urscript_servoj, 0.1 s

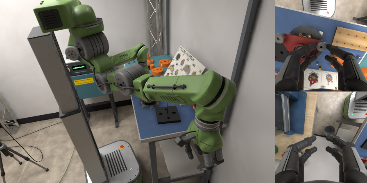R joints 71 32 67 13 122 145 -39, 262 -716 279, 0 0 -100, 0 100 0, 25, tips 18 -20 146, 18 21 146, -18 21 146, -18 -20 147. L joints -30 -31 78 62 126 140 62, 395 12 120, 0 0 -100, 8 100 0, 24, tips 19 20 147, 18 -20 147, -18 -18 147, -18 19 147. Torso joints 770. Base. Camera 9 -951 759, 27 79 -56, 92 -38 -11
servoj([1.2352, 0.5597, 1.1615, 0.2230, 2.1324, 2.5325, -0.6734]) # right
rq_move(205) # right
set_thumb([0.018, -0.020, 0.146]) # right
set_index([0.018, 0.021, 0.146]) # right
set_middle([-0.018, 0.021, 0.146]) # right
set_ring([-0.018, -0.020, 0.147]) # right
servoj([-0.5304, -0.5366, 1.3611, 1.0849, 2.1974, 2.4466, 1.0813]) # left
rq_move(207) # left
set_thumb([0.019, 0.020, 0.147]) # left
set_index([0.018, -0.020, 0.147]) # left
set_middle([-0.018, -0.018, 0.147]) # left
set_ring([-0.018, 0.019, 0.147]) # left
set_torso([0.770])
set_base([0.000, 0.000, 0.0000])

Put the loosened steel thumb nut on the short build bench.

servoj([1.2352, 0.5534, 1.1468, 0.2468, 2.1276, 2.5386, -0.6781]) # right
set_ring([-0.018, -0.020, 0.146]) # right
servoj([-0.5299, -0.5392, 1.3573, 1.0818, 2.2084, 2.4309, 1.1445]) # left
rq_move(238) # left
set_thumb([0.019, 0.014, 0.145]) # left
set_index([0.018, -0.012, 0.144]) # left
set_middle([-0.018, -0.010, 0.144]) # left
set_ring([-0.018, 0.012, 0.144]) # left
set_torso([0.773])
set_base([0.000, 0.000, -0.0001])
